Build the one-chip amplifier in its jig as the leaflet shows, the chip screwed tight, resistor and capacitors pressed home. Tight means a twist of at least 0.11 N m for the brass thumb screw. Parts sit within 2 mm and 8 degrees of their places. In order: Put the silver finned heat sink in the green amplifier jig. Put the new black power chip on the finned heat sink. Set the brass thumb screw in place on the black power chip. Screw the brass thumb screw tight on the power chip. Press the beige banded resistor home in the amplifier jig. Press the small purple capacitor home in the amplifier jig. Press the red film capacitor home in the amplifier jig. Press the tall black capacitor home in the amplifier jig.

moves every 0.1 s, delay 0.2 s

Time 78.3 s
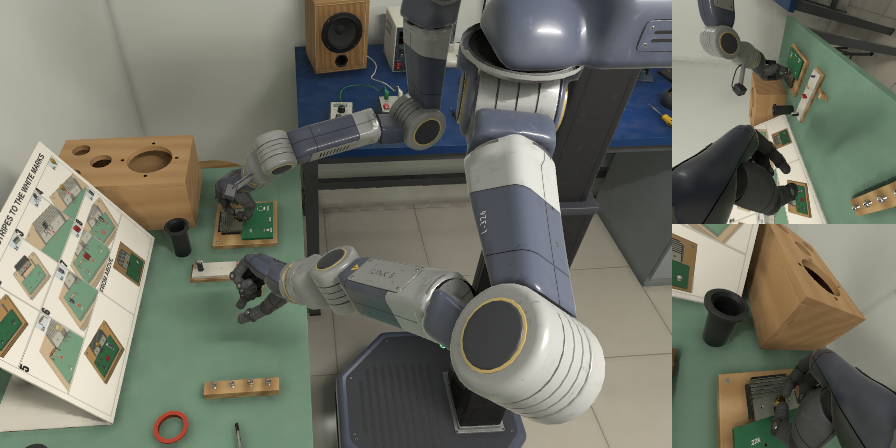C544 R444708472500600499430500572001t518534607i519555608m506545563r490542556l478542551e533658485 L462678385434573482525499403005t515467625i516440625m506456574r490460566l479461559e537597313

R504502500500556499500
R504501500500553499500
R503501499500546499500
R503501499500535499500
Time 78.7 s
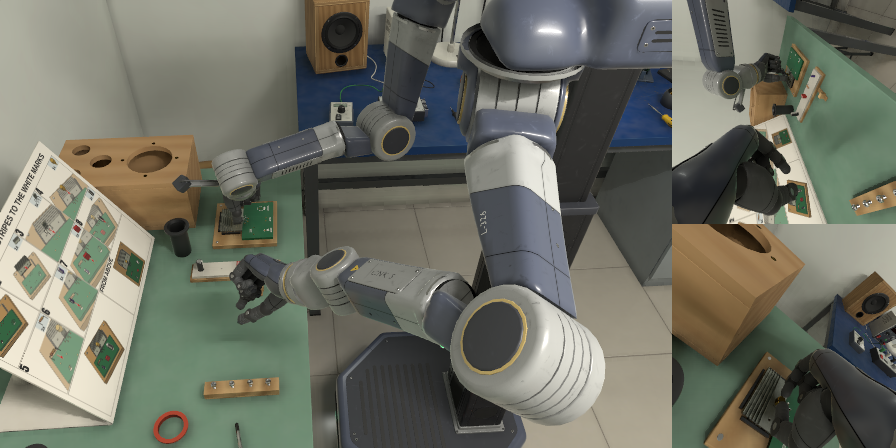C544 R445708471499600500506500600001t518534607i519555608m506545562r490542556l478542551e515651470 L462678385434573482525499403005t515467625i516440625m506456574r490460566l479461559e537597313

R503501500500518499500
hold
hold
hold
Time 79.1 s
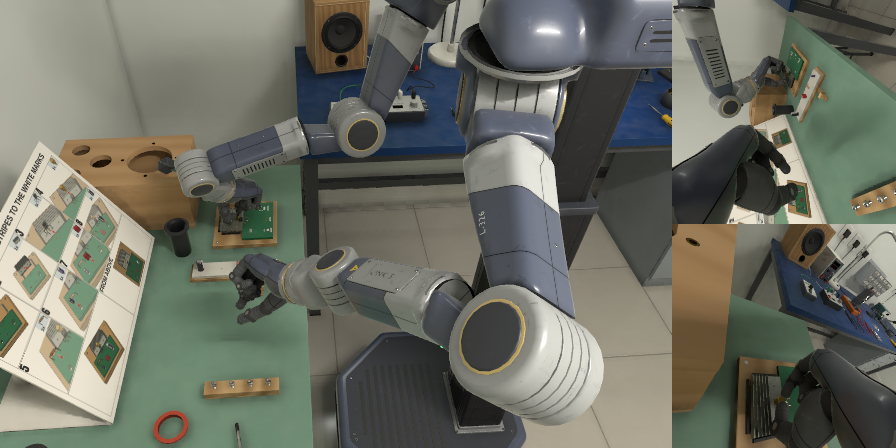C544 R445708471500600500546500589001t518534607i519555608m506545562r490542556l478542551e507646466 L462678385434573482525499403005t515467625i516440625m506456574r490460566l479461559e537597313

hold
Rt500506497i501493497
Rt500502499i500497499
Rt500499500i500501500
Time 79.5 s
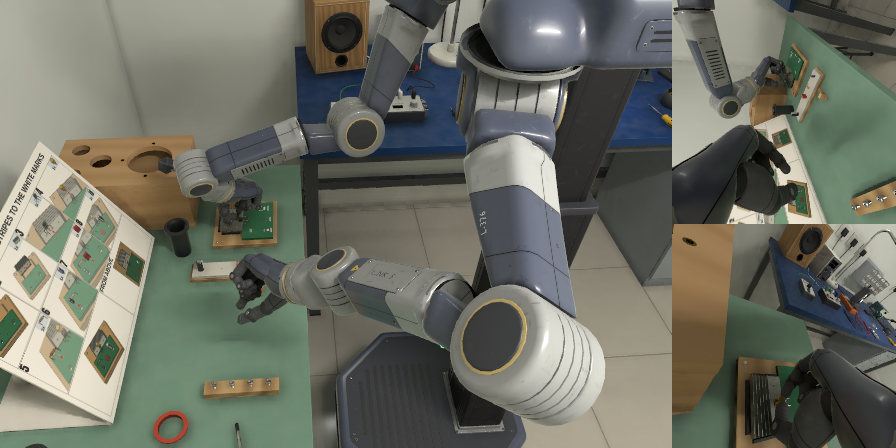C544 R445708471500600500546500589001t518534607i519555608m506545562r490542556l478542551e507646466 L462678385434573482525499403005t515467625i516440625m506456574r490460566l479461559e537597313

Rt500498500i500502500
Rt500496501i500504500
Rt500495501i500505500
Rt499495500i499507500m500499504r500500503l501498502
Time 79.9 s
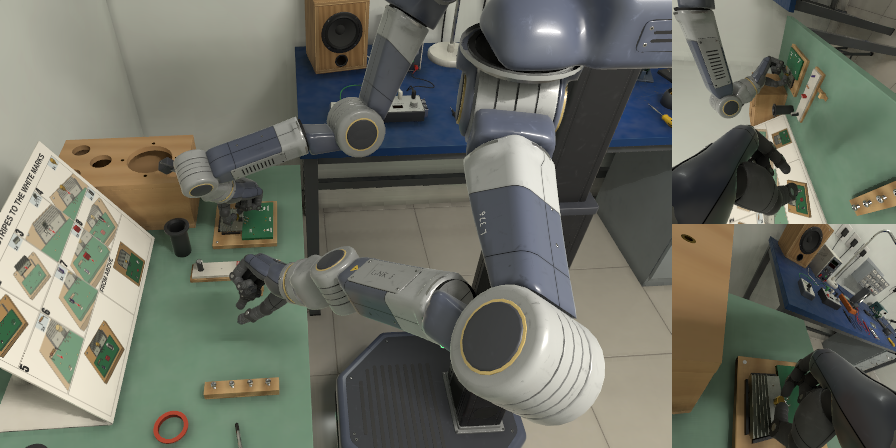C544 R445709471500600500546500589005t518532607i519557608m506545562r490542556l478542551e507646466 L462678385434573482525499403005t515467625i516440625m506456574r490460566l479461559e537597313

Rt500499499m500498507r500499504l501498503
R500499501499499500500t499502499m500498507r501497504l501498506
R500499501499487500500t500503500m500500506r500499505
R500500502500471501500m500500505r500500504l500499503
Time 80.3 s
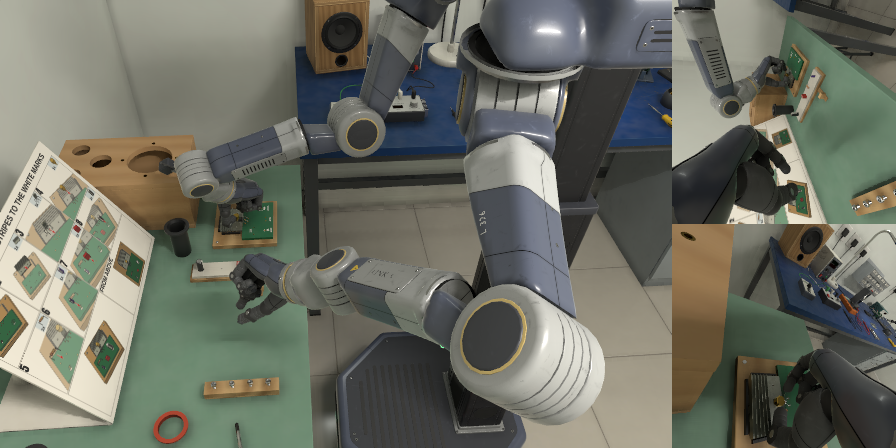C544 R445709471500600500545500589010t518528606i518564608m506543569r490541560l479539555e507646466 L462678385434573482525499403005t515467625i516440625m506456574r490460566l479461559e537597313

R501500502500457501500r500501503l500500502
R500499502500449500500r500500502l500500502
R500499502500446500500r500500502
R499500501500445501500i500499499
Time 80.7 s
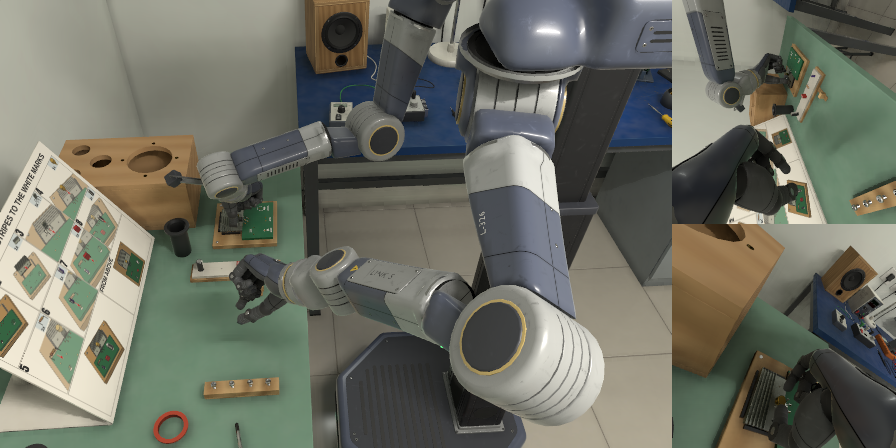C544 R445709471500600500488500599008t518530607i518564608m506543574r490541564l479539559e521654475 L462678385434573482525499403005t515467625i516440625m506456574r490460566l479461559e537597313

R499500500500445501500
R499500500500445500500
R499500501500449500500
R499500501499454501500
